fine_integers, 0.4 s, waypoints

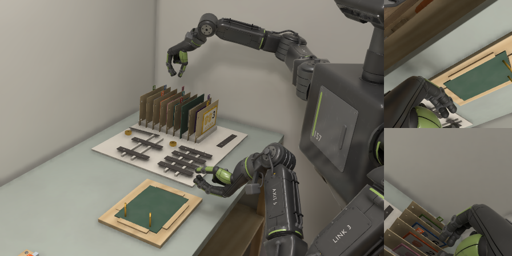R 349 -695 1072, 0 -4 -100, 79 -62 3, 12, tips 15 33 124, 24 60 125, 6 61 125, -10 40 66, -21 39 60. L 358 -142 968, 82 -58 -1, 10 13 99, 14, tips 15 -32 124, 23 -61 126, 6 -62 125, -10 -40 66, -21 -39 59. Base. Camera 567 738 1528, -18 -89 -42, -98 17 7
34858,-69476,107161,27930,13560,-251,1204,1479,3328,12423,2390,6012,12543,603,6052,12540,-988,3991,6617,-2119,3883,5975,35799,-14196,96778,13697,8558,6163,1403,1496,-3236,12394,2342,-6107,12562,592,-6170,12489,-987,-4017,6593,-2150,-3901,5924,0,0,0

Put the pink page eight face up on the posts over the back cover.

35281,-69337,106803,28093,13477,198,1223,1458,3299,12415,2395,6025,12524,606,6069,12547,-997,4003,6604,-2060,3898,5964,35909,-14544,97068,13759,8339,6678,1419,1490,-3222,12396,2329,-6020,12475,591,-6186,12497,-994,-4032,6583,-2129,-3903,5930,-3,3,1
